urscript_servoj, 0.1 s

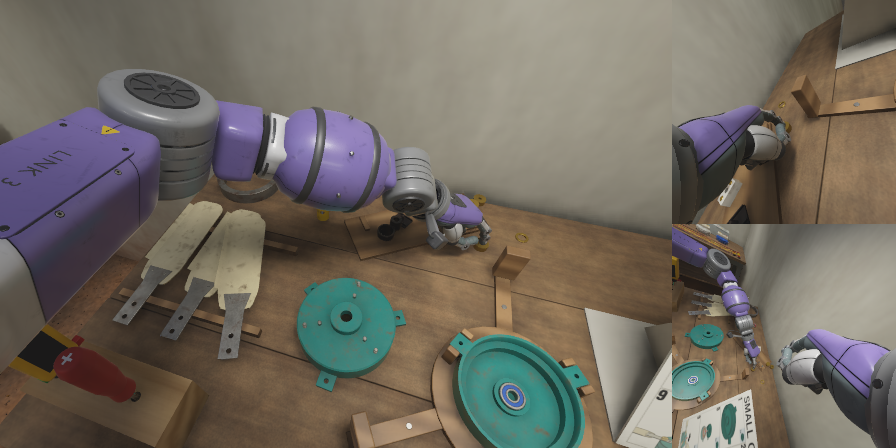R joints 120 57 -32 81 100 -115 -19, 460 -330 454, 1 1 -100, 61 79 1, 0, tips 33 78 94, 28 106 124, 6 40 64, -10 38 58. L joints 109 17 -109 79 65 -29 28, 574 -71 14, 5 -5 -100, -63 77 -7, 0, tips 33 -78 94, 29 -109 121, 6 -40 64, -10 -38 59. Torso joints 411. Base. Head 17 49. Camera 168 23 488, 63 19 -75, 29 -96 0
servoj([2.0876, 0.9873, -0.5506, 1.4212, 1.7384, -2.0070, -0.3230]) # right
rq_move(255) # right
set_thumb([0.033, 0.078, 0.094]) # right
set_index([0.028, 0.106, 0.124]) # right
set_middle([0.006, 0.040, 0.064]) # right
set_ring([-0.010, 0.038, 0.058]) # right
servoj([1.8958, 0.2933, -1.9015, 1.3808, 1.1296, -0.4982, 0.4947]) # left
rq_move(255) # left
set_thumb([0.033, -0.078, 0.094]) # left
set_index([0.029, -0.109, 0.121]) # left
set_middle([0.006, -0.040, 0.064]) # left
set_ring([-0.010, -0.038, 0.059]) # left
set_torso([0.411])
set_base([0.000, 0.000, 0.0000])
set_head([0.2979, 0.8507])

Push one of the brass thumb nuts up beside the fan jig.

set_thumb([0.033, 0.078, 0.095]) # right
set_index([0.029, 0.110, 0.121]) # right
servoj([1.8888, 0.3917, -1.8939, 1.5194, 1.0246, -0.5237, 0.5748]) # left
set_index([0.028, -0.106, 0.122]) # left
set_base([0.000, 0.000, 0.0001])
